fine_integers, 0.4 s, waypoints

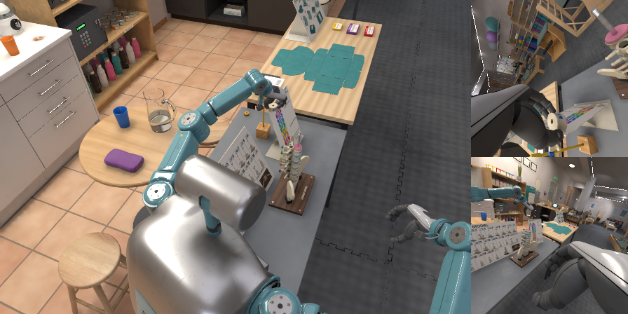R 492 -309 1118, -21 43 -88, 81 58 9, 53, tips 15 12 125, 24 81 125, 6 81 125. L 736 351 1065, 18 38 -91, -89 46 2, 33, tips 15 -23 124, 23 -71 126, 6 -71 125. Base. Camera -195 -428 1988, 47 52 -71, 72 -70 -4
49168,-30935,111819,-12198,-24273,-4195,5350,1527,1232,12450,2371,8054,12534,615,8110,12501,73616,35127,106523,-14252,23636,3359,3262,1527,-2323,12377,2350,-7066,12551,621,-7104,12521,0,0,0

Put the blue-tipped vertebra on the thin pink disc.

49089,-30961,111854,-12187,-24276,-4208,5335,1535,1220,12450,2368,8047,12535,609,8052,12496,73539,35107,106626,-14247,23612,3361,1805,1591,-3424,12181,2297,-6588,12445,620,-6573,12350,-177,-151,-1204
